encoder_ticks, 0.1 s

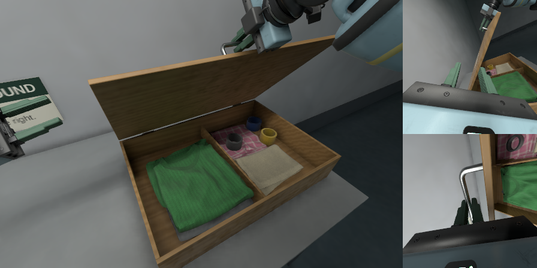R joints 119 30 -72 87 75 -70 -60, 632 -88 483, 67 38 -64, -56 -32 -77, 10. L joints 78 91 -69 117 23 30 -154, 472 314 394, 60 -79 10, -59 -53 -61, 42. Torso joints 474. Base. Head 0 40. Camera 152 0 604, 77 0 -64, 0 -100 0
3401,2392,1232,3040,2898,1248,1365,10,2937,3087,1266,3380,2304,2388,297,42,474,0,0,2048,2048,2503

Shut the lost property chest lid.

3398,2439,1215,3117,2891,1257,1394,7,2937,3087,1267,3380,2304,2387,298,42,474,0,0,2048,2048,2505
